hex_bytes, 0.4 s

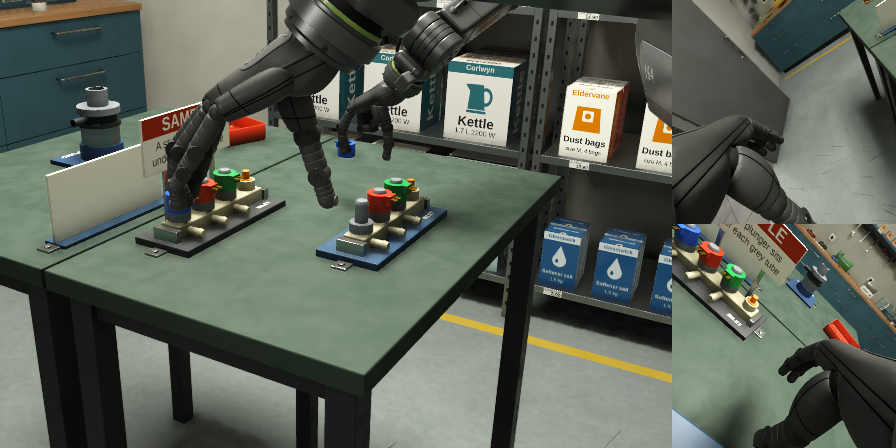R 54 353 1196, 0 100 -1, -88 0 48, 59, tips 12 3 105, 20 75 106, 5 75 105, -8 34 55, -18 33 50. L -53 186 522, 0 100 0, 100 0 -8, 81, tips 13 10 103, 18 -89 104, 3 -90 105, -11 -90 102, -24 -88 86. Base. Camera 447, 1 37 93, 100 -2 0

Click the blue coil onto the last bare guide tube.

5AA9E986D80D7EBBBE4578008008008008008008008008008008008008008008008048027FE800800800000800800800800800800800800800800800800800800800800800800
